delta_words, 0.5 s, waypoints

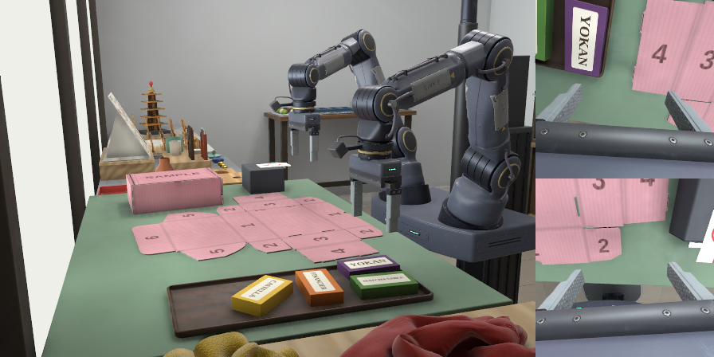R 100 246 1475, 0 100 0, -38 0 92, 110. L 202 293 976, 0 100 0, -38 0 92, 110. Base. Camera 377, 0 21 98, 100 2 0

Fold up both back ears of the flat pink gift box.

R right 1 near 2 tipaway 0 L right 1 down 1 near 2 tipaway 0 B550594478
